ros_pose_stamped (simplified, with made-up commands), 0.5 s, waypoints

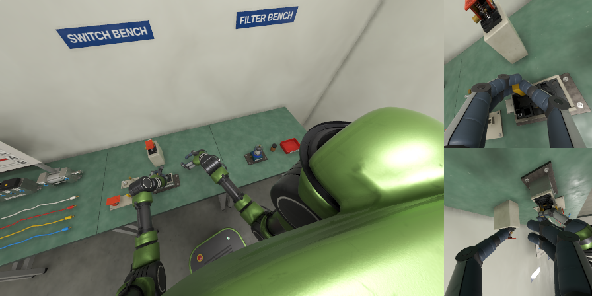R 580 -76 981, 54 61 -58, -74 67 1, 30, tips 0 -24 145, 12 23 147, -12 23 147. L 618 96 914, 76 -1 -66, -45 -74 -50, 0, tips 0 10 145, 12 -3 144, -12 -12 147. Base. Camera 95 -37 1732, 50 -29 -82, -51 -86 0
right_pose: {position: {x: 0.5797, y: -0.0760, z: 0.9807}, orientation: {x: -0.359, y: 0.812, z: 0.189, w: 0.419}}
right_gripper: {position: 0.0296}
right_thumb: {thumb_x: 0.0000, thumb_y: -0.0236, thumb_z: 0.1454}
right_index: {index_x: 0.0115, index_y: 0.0230, index_z: 0.1468}
right_middle: {middle_x: -0.0115, middle_y: 0.0230, middle_z: 0.1468}
left_pose: {position: {x: 0.6180, y: 0.0959, z: 0.9139}, orientation: {x: -0.848, y: 0.329, z: -0.390, w: 0.142}}
left_gripper: {position: 0.0000}
left_thumb: {thumb_x: 0.0000, thumb_y: 0.0095, thumb_z: 0.1452}
left_index: {index_x: 0.0115, index_y: -0.0027, index_z: 0.1439}
left_middle: {middle_x: -0.0115, middle_y: -0.0122, middle_z: 0.1474}
base: {forward: 0.0000, left: 0.0000, turn_left: 0.000}

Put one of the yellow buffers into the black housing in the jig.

right_pose: {position: {x: 0.5799, y: -0.0761, z: 0.9805}, orientation: {x: -0.359, y: 0.812, z: 0.189, w: 0.419}}
right_gripper: {position: 0.0301}
right_thumb: {thumb_x: 0.0000, thumb_y: -0.0237, thumb_z: 0.1455}
right_index: {index_x: 0.0115, index_y: 0.0229, index_z: 0.1469}
right_middle: {middle_x: -0.0115, middle_y: 0.0233, middle_z: 0.1470}
left_pose: {position: {x: 0.6145, y: 0.1012, z: 0.9083}, orientation: {x: -0.838, y: 0.296, z: -0.448, w: 0.100}}
left_thumb: {thumb_x: 0.0000, thumb_y: 0.0032, thumb_z: 0.1428}
left_index: {index_x: 0.0115, index_y: -0.0023, index_z: 0.1437}
left_middle: {middle_x: -0.0115, middle_y: -0.0008, middle_z: 0.1436}
base: {forward: -0.0001, left: -0.0002, turn_left: 0.000}
